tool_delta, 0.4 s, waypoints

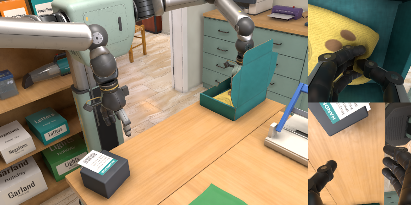R -154 541 745, 7 100 6, -58 0 81, 80, tips 0 -49 145, 23 48 147, 0 48 147, -23 48 147. L 371 660 1136, 3 100 3, 76 -5 64, 0, tips 0 4 141, 23 0 143, 0 -13 148, -23 0 142. Base. Camera 706, -4 52 85, 100 7 0

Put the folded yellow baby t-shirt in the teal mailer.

R500500500500500500501t500500500i500500500m500500500r500500500 L499500503t500490495i500501499m500515494r500500500 B499501500
